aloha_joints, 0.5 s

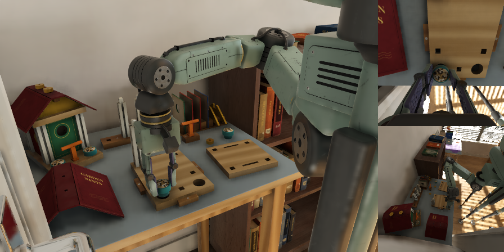R joints 30 103 -79 135 107 -88 106, 479 210 56, 0 0 -100, -1 -100 0, 37. Torso joints 594. Base. Camera -29 385 432, 82 -40 -41, -46 -89 -4
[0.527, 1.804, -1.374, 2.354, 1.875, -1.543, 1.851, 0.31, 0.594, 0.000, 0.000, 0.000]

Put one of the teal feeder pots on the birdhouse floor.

[0.521, 1.790, -1.409, 2.362, 1.840, -1.527, 1.858, 0.01, 0.594, 0.000, 0.000, 0.000]
